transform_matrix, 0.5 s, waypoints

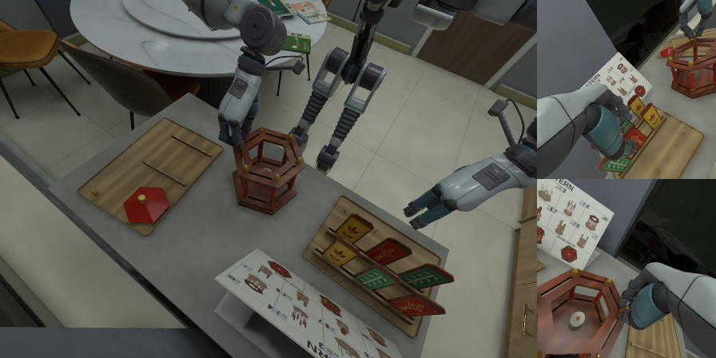R 631 -61 208, -2 1 -100, 100 -1 -2, 5, tips 22 45 153, 33 70 155, 9 70 155. L 568 404 254, 0 -1 -100, -91 41 0, 40, tips 22 -28 153, 34 -88 155, 9 -88 154. Base. Camera 970 216 704, -48 -24 -85, -57 81 9
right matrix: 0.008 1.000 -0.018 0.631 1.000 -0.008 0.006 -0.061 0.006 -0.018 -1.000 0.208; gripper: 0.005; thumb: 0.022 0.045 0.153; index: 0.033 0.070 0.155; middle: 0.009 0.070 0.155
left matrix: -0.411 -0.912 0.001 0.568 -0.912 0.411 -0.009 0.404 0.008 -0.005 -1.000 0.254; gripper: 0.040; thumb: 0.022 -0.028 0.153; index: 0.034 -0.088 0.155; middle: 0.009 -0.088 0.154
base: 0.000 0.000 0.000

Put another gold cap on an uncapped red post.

right matrix: 0.008 1.000 -0.016 0.630 1.000 -0.008 0.011 -0.061 0.011 -0.016 -1.000 0.194; gripper: 0.000; thumb: 0.022 0.051 0.152; index: 0.033 0.067 0.154; middle: 0.009 0.066 0.153
left matrix: -0.411 -0.912 0.001 0.567 -0.912 0.411 -0.009 0.404 0.008 -0.004 -1.000 0.254; thumb: 0.022 -0.027 0.153; index: 0.034 -0.088 0.154; middle: 0.009 -0.088 0.155
